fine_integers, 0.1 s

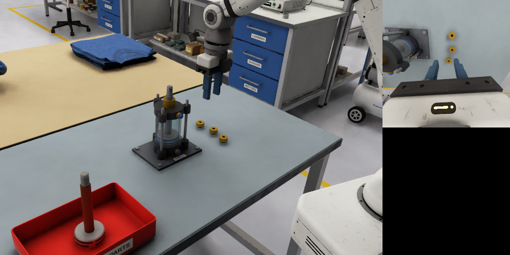R 561 213 147, 0 1 -100, 44 -90 -1, 38. Camera -327 716 611, 78 -39 -50, -41 -91 7
56102,21266,14661,-30550,-7032,19,3813

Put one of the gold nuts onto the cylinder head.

56588,19417,8535,-30835,-6113,37,3813
